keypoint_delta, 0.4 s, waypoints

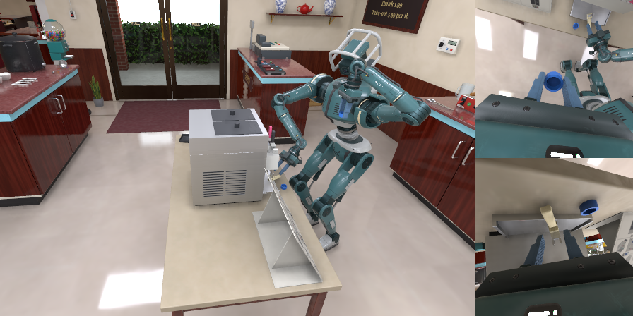R 269 879 1320, -64 61 -47, 59 0 -80, 38. L 492 448 1153, -6 100 0, -15 -1 99, 34. Base. Camera 944, 2 52 86, 100 -3 0

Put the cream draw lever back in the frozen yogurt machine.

R501543500500500499500499499 L500500500505500467495499533 B500500500
